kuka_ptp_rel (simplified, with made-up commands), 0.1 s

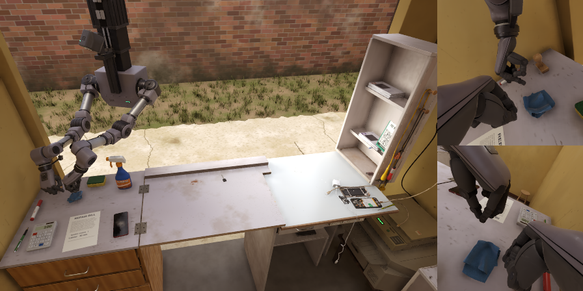R joints 57 -13 43 11 -74 -9, 706 -63 85, -21 16 -97, 91 39 -13, 0, tips 22 43 81, 20 45 124, 5 43 74, -11 40 66, -27 37 60. L joints 59 -14 45 19 -79 -47, 706 41 120, 1 1 -100, -53 85 0, 0, tips 15 -43 125, 21 -53 126, 5 -52 125, -11 -41 61, -27 -38 55. Torso joints 560. Base. Camera 1518 978 1086, -81 -17 -57, -21 98 0

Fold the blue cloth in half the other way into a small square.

R: PTP_REL {A1 -0.03, A2 0.01, A3 0.05, A4 0.00, A5 -0.03, A6 -0.01}
L: PTP_REL {A1 -0.17, A2 -0.38, A3 -2.13, A4 0.21, A5 1.86, A6 -1.75}
